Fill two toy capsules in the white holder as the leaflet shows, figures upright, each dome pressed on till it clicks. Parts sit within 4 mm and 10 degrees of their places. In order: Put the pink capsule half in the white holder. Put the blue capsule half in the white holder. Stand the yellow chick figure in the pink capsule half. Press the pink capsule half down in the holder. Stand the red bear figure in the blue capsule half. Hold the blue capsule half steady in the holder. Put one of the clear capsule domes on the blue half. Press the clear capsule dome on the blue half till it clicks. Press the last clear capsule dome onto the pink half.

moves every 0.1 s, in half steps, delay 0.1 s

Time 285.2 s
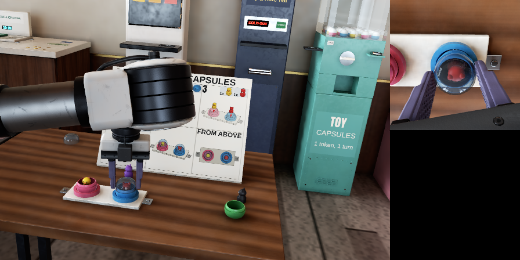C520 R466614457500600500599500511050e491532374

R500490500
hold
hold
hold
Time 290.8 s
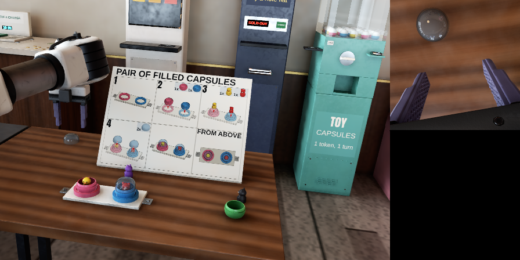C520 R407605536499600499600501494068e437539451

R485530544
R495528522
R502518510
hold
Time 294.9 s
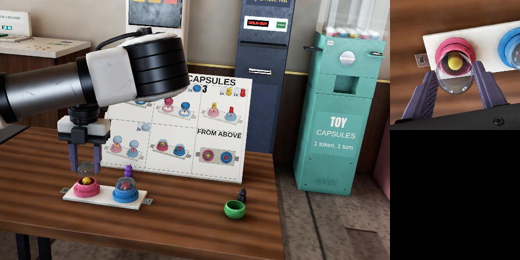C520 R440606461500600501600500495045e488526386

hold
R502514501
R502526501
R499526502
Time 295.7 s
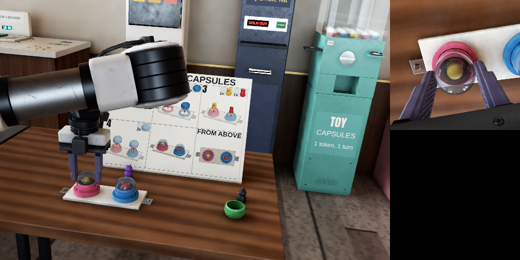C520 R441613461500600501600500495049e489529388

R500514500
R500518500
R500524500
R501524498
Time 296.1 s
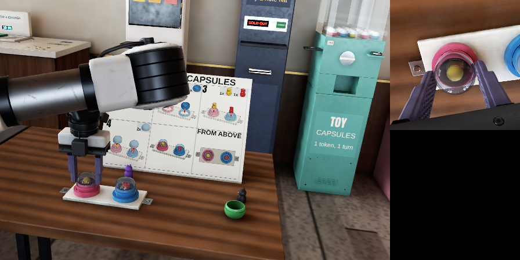C520 R441614461501600501600499495049e489530389

hold
R501516498497500501500
R500508500
R500500500
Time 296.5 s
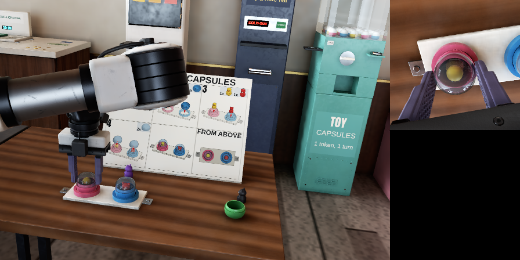C520 R441614461500600500600500495050e489529389

R500492500
R501490498
hold
R500498500
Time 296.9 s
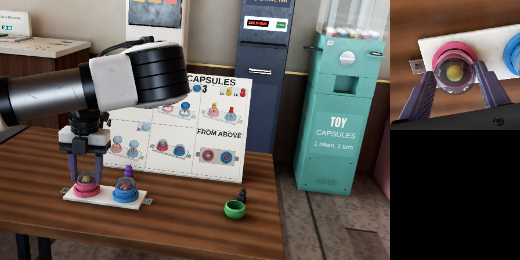C520 R441612461500600500600500495050e489529388

hold
hold
R500504500
R500508500500500500514
R500508500
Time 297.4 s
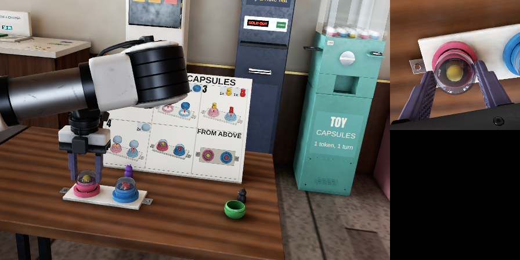C520 R441613461500600500600500495050e489529388

hold
R501502498
hold
hold
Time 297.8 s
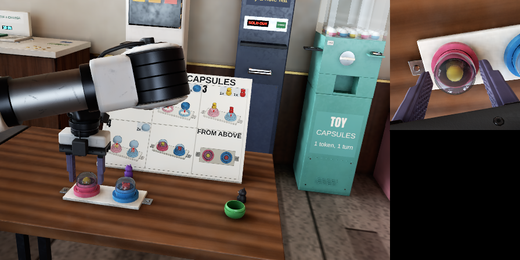C520 R441614461500600500600500495064e489529388

hold
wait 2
R500480500
R500458500500500500526
R500436500
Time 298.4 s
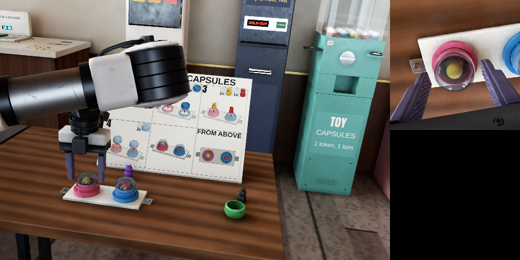C520 R441610461500600500600500495064e488527387

R500422500
R499420502
R500428500
R500446500
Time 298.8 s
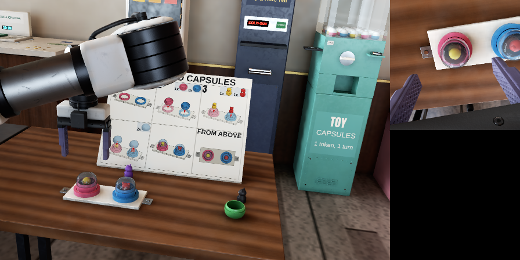C520 R441593461500600500600500495090e487519384

R500466500
R500484500
hold
hold
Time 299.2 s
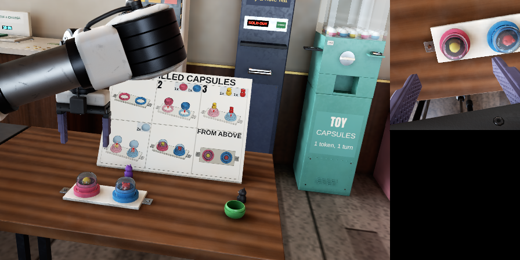C520 R441588461500600500600500495090e486516383

hold
hold
hold
hold
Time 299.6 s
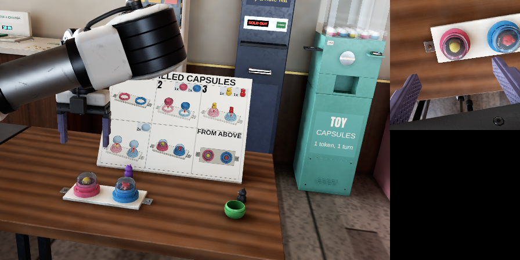C520 R441588461500600500600500495090e486516383

hold
hold
hold
hold
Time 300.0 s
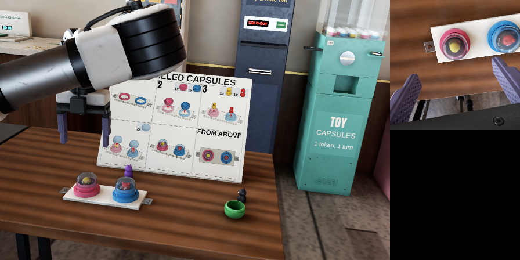C520 R441588461500600500600500495090e486516383

done
